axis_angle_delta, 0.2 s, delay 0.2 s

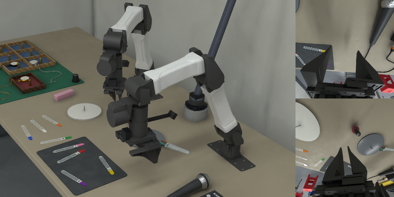R 314 -91 115, 1 6 -100, -79 62 3, 17. L 398 293 109, -2 -3 -100, 7 100 -4, 75. Camera 1101 1416 980, -47 -76 -45, -86 51 2

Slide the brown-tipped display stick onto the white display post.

right position: -2.4 6.5 -0.9; rotation: 0.08 -0.09 0.99 16.4
